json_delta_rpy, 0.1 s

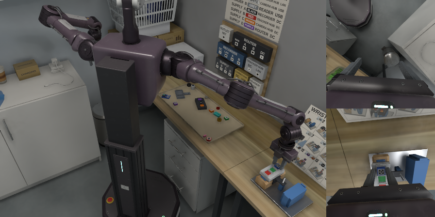R 27 -728 851, 0 0 -100, -64 -77 0, 31. L 410 421 975, 0 0 -100, 0 100 0, 110. Base. Camera -963 -500 1864, 74 26 -62, 33 -95 -1

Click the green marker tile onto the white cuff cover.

{"right": {"position": {"x": 1.0, "y": 0.5, "z": 7.5}, "grip": 0.33}}
